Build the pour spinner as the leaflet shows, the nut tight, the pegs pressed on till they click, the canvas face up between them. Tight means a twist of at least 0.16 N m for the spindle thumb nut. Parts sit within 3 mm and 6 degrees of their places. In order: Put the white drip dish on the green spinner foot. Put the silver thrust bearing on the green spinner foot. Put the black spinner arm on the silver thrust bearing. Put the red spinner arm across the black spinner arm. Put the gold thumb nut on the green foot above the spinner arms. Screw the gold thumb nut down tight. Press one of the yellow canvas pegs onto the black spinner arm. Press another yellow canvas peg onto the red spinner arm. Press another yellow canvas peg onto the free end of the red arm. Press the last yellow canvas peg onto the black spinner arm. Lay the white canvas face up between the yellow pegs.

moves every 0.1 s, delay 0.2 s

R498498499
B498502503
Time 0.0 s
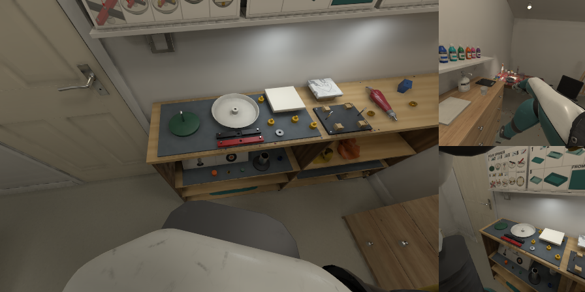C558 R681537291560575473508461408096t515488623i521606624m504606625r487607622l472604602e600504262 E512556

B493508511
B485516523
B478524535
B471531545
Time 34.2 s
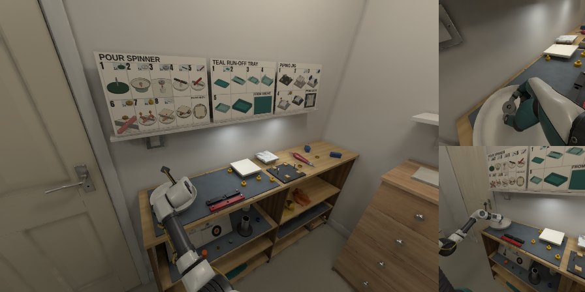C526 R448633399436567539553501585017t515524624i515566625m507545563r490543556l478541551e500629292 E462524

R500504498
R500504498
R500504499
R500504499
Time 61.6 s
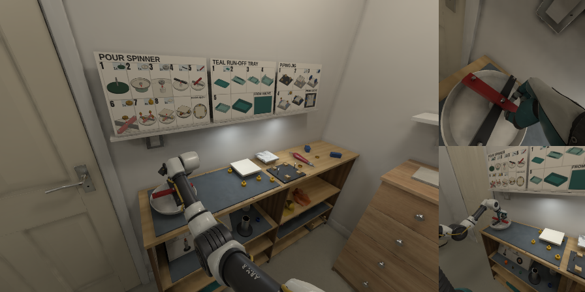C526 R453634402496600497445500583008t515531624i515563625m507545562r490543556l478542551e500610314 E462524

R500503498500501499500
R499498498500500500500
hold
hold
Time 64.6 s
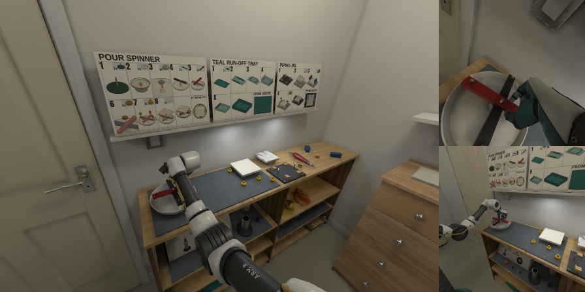C526 R453634402493600494448501585008t515531624i515563625m507545562r490543556l478542551e500609315 E462524

R501498498500503500500
R501499499500503500500
R500500499500499500500
R499500499
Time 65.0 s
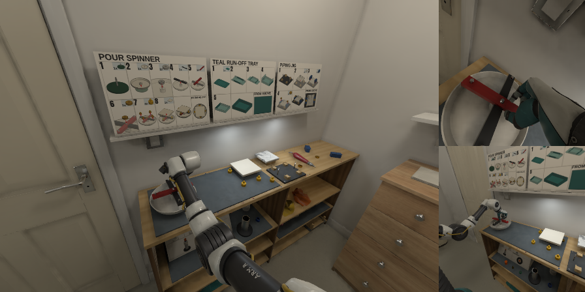C526 R453634402493600494449501586008t515531624i515563625m507545562r490543556l478542551e500609315 E462524

R499500498500501500500
R499500498500503500500
R499502498500501500500
R500503498
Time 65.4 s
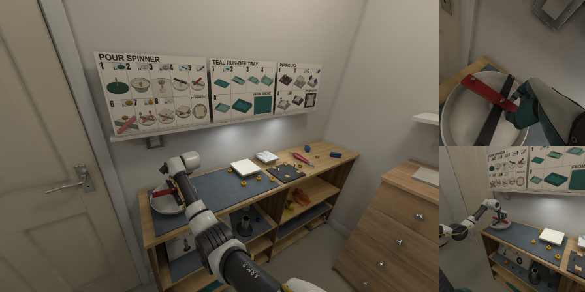C526 R452635402493600494449501586008t514531624i515563625m507545562r490543556l478542551e500609315 E462524

R500503498500498500500
R499498498500501500500
R499497498
hold
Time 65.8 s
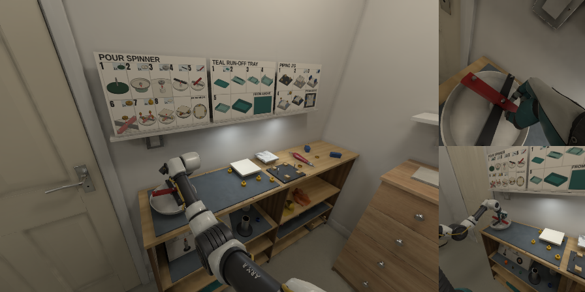C526 R452635402492600494448501585008t514531624i515563625m507545562r490543556l478542551e500610315 E462524

hold
hold
hold
R500498498500501500500
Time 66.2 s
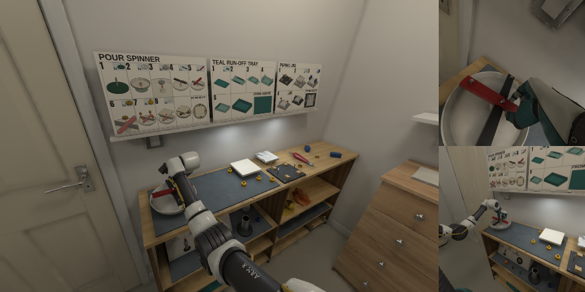C526 R452635402492600494449501586008t513531624i515563625m507545562r490543556l478542551e500609315 E462524

R500496498
R500495498
R500495498
R500495499t505527490
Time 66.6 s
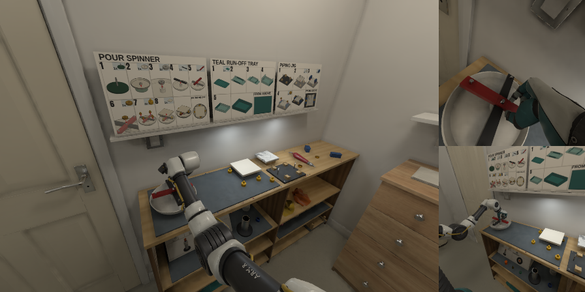C526 R452634402492600494450502587008t514531624i515563625m507545562r490543556l478542551e500609314 E462524

hold
R500497499
hold
hold
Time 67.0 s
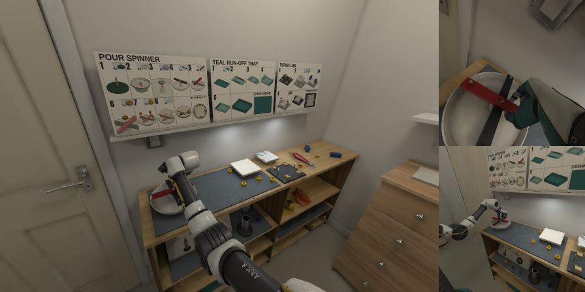C526 R452634402492600494450501587008t514531624i515563625m507545562r490543556l478542551e500609314 E462524

R499498499501499500500
R499498499502497499500
R498499499
R499499500501498499500
R499499499500498500500
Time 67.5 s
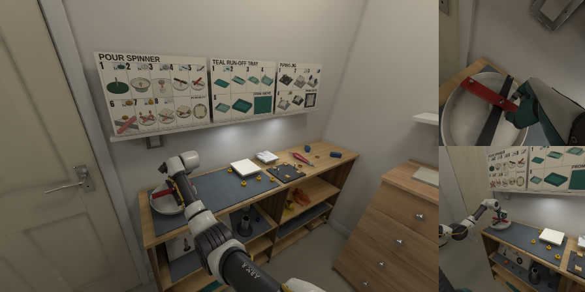C526 R452634402493600495449501586008t515531624i515563625m507545562r490543556l478542551e500609314 E462524

R500498498500497500500
R500499497500499500500
R501499497500503500500
R501499498
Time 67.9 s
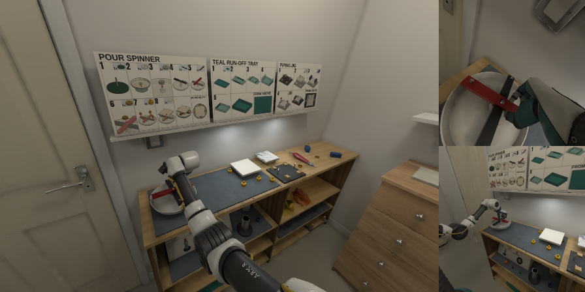C526 R452634402494600495446501584008t515531624i515563625m507545562r490543556l478542551e499609315 E462524

R500500500500499500500
R499500500
R499500499501502500500
R499501497
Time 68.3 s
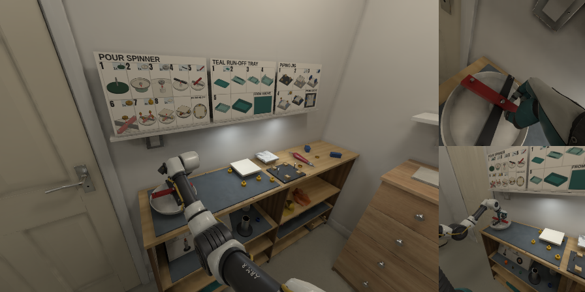C526 R452634402494600495447501585008t515530624i515563625m507545562r490543556l478542551e500609315 E462524

R500503497500501500500
R500504498
hold
R499498498500501500500
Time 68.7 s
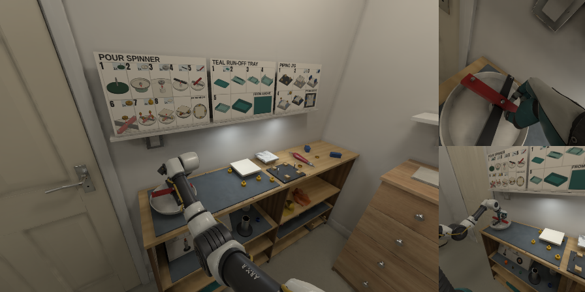C526 R452635402493600496448500586008t515531624i515563625m507545562r490543556l478542551e499610314 E462524

hold
hold
hold
hold
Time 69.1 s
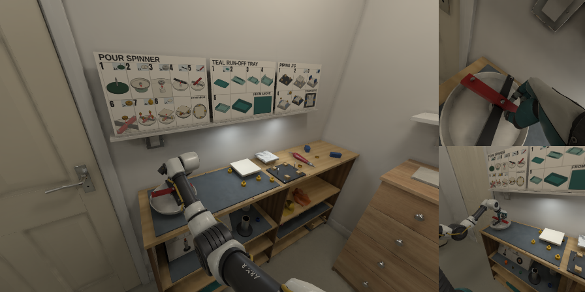C526 R452635402493600496449500586008t515530624i515563625m507545562r490543556l478542551e499610314 E462524

hold
R499498497500502499500
R499497497
R499496498
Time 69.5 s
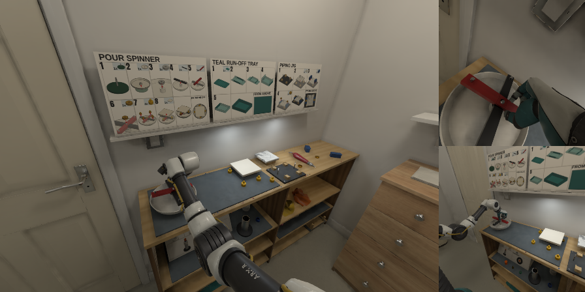C526 R452635402493600496449500586008t515530624i515563625m507545562r490543556l478542551e499610314 E462524

R499495498
hold
hold
hold
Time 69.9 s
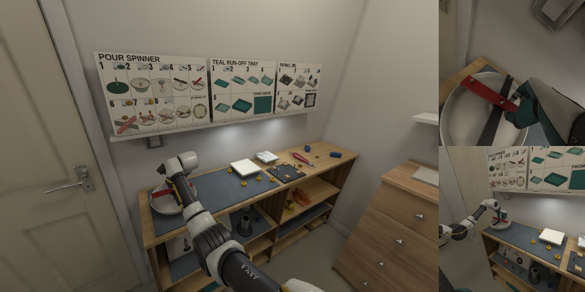C526 R452634402494600496450500587008t515530624i515563625m507545562r490543556l478542551e499609314 E462524

hold
R500498499499498500500
R500498499499496501500
R500498500499495501500
R500499499499496500500
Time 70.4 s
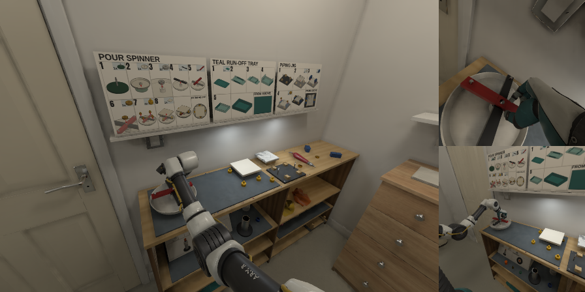C526 R452634402494600496450501587008t515530624i515563625m507545562r490543556l478542551e499609314 E462524

R500499499
R500500499500499500500
R500499499
R500498499
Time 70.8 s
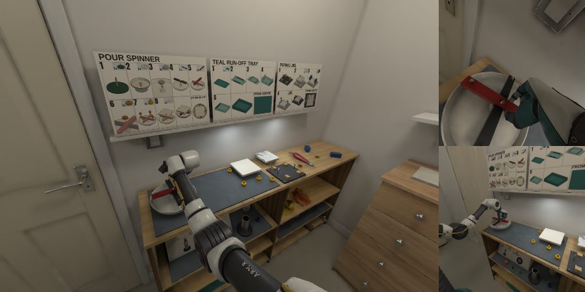C526 R452634402494600494445502584008t515530624i515563625m507545562r490543556l478542551e499608315 E462524

R500497498500498500500
R500498497500497500500
R501499497500501500500
R502500498500505500500
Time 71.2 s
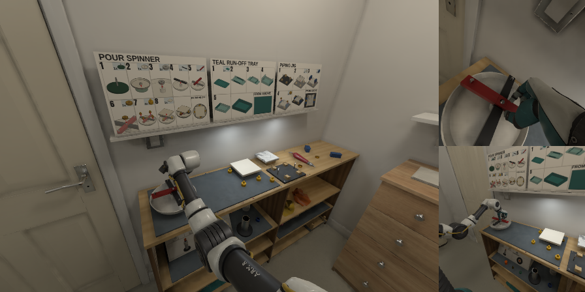C526 R452634402494600494445502583008t515530624i515563625m507545562r490543556l478542551e500608316 E462524

R500500500500502500500
R499500501500496500500
R498500499500498500500
R499501497500504500500
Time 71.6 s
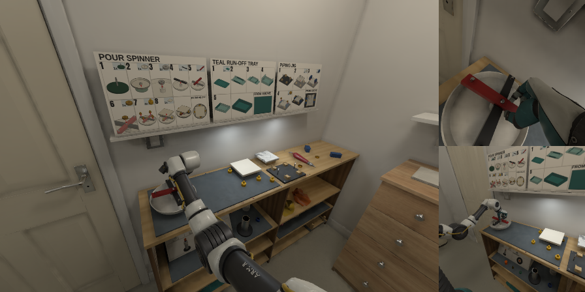C526 R452635402493600494446501584008t515530624i515563625m507545562r490543556l478542551e500609315 E462524

R499502497500504500500
R500503498500500499500
R500503498
R499498498500502500500
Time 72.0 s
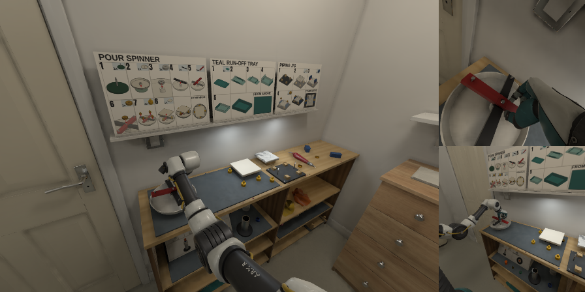C526 R452635402493600494447501585008t515530624i515563625m507545562r490543556l478542551e499608315 E462524

hold
hold
hold
hold
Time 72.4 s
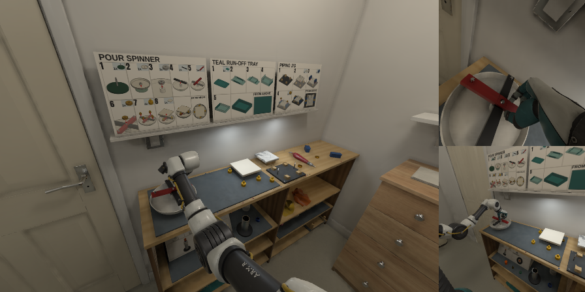C526 R452635402493600494448501585008t515530624i515563625m507545562r490543556l478542551e499608315 E462524

hold
R499498497500501499500
R499496497
R499495498
